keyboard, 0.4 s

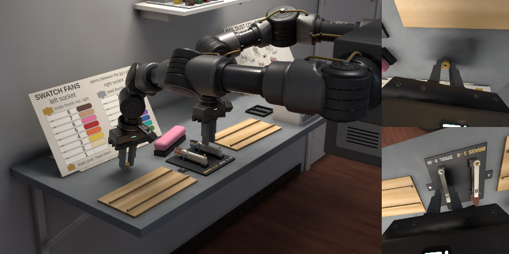R 55 682 1590, 0 100 0, -63 0 -78, 21. L -193 717 1497, -13 98 16, -78 0 -63, 20. Base. Camera 743, 0 37 93, 100 0 0

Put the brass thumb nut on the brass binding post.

R> d2 r40 w57 i2 j3 z19 L> d70 r43 w4 e1 x19
